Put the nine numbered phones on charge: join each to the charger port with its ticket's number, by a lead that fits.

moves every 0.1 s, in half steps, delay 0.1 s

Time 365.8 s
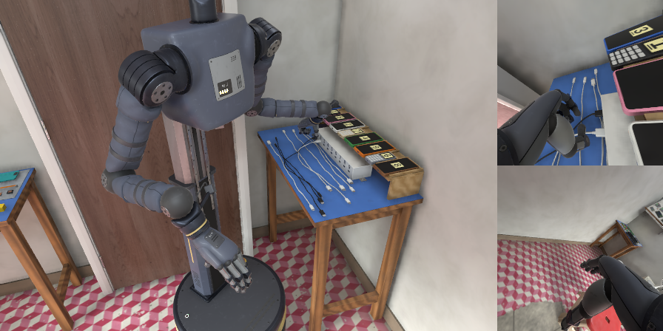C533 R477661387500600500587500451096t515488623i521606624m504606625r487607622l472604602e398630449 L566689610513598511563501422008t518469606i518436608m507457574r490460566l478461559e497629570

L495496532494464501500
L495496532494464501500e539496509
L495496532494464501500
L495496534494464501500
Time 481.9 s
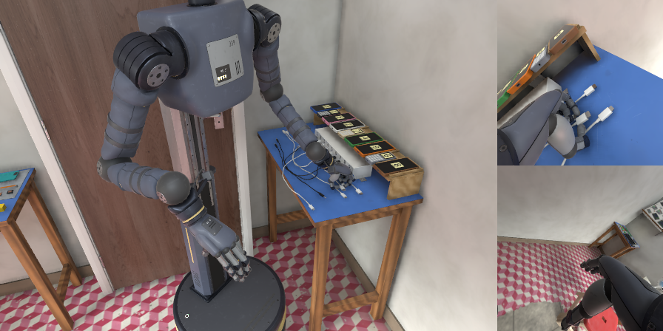C533 R476651387500600500587500451096t515488623i521606624m504606625r487607622l472604602e398619449 L583704521506600501403506478007t517469606i518437608m506457575r490460566l478461560e517616574

Li500505500
Lt500500501i500501500
Lt501499499i501503498m500500499r500500499l500500499
Lt500495498i501507497m500500497r500500497l501500497
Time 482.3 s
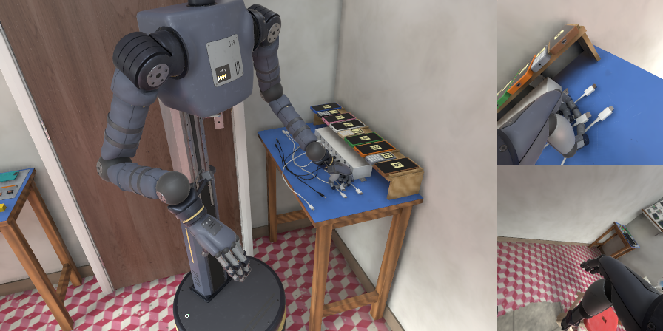C533 R476651387500600500587500451096t515488623i521606624m504606625r487607622l472604602e398619449 L583704522506600501403506478004t517468606i518441608m506457575r490460566l478461560e517616574

Lt501492497i502509496
Lm500500497r500500497l501500497
Lm500500497r500500497l501500497
Lm500500497r500500497
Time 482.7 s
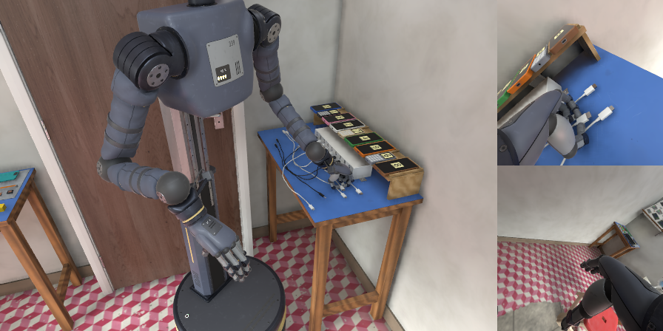C533 R476651387500600500587500451096t515488623i521606624m504606625r487607622l472604602e398619449 L583704522506600501403506478003t518467606i519442608m506457571r490460563l479461557e517616574

Lm500500497r500500497l500500498
Lm500500497r500500497l500500498
Lt501492496i501509495m500500497l500500498
L502492500t501487493i502514492m500500497r500499498l500499498
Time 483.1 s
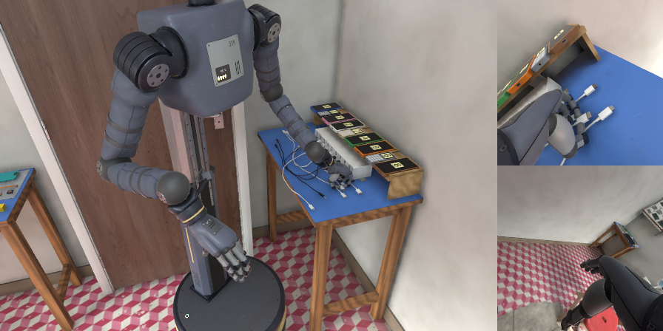C533 R476651387500600500587500451096t515488623i521606624m504606625r487607622l472604602e398619449 L583704522506600501403506478002t518466606i520442608m506456567r490460559l479461554e517616574

L502478502500498500500t501484492i502516490
L501470504500488498500m500499498
L499466504501474496500r499499499l500499499
L497466503501464496500m500499498
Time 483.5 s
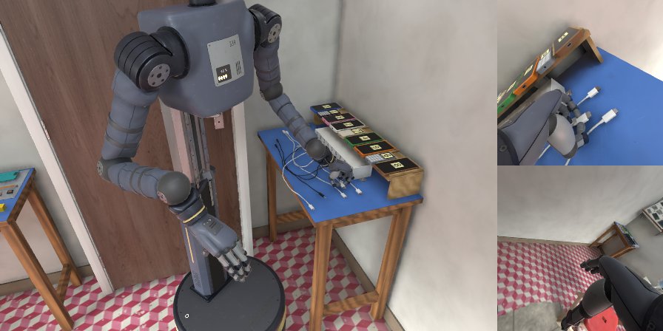C533 R477651387500600500587500451096t515488623i521606624m504606625r487607622l472604602e398619449 L583701522506600502403506475002t518466606i518442608m506456564r490459558l479460552e516616575

L497466505501462496500
L499468506501462496500i503516490r500499499l500499499
L500470508501464496500e489514477
L499472512501464496500e491512477
